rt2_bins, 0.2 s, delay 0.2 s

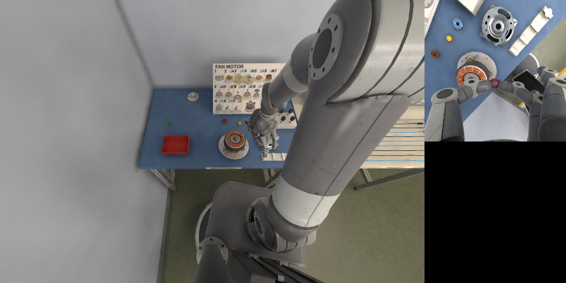R 435 47 183, 0 0 -100, -67 -74 0, 13, tips 0 -20 158, 30 95 176, 0 17 160, -30 95 176. Base. Camera 3 170 873, 46 10 -88, 21 -98 0

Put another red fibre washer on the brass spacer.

0 133 154 130 129 128 129 255 128 128 128 128 128 128 128 128 128 128 128 128 128 128 128
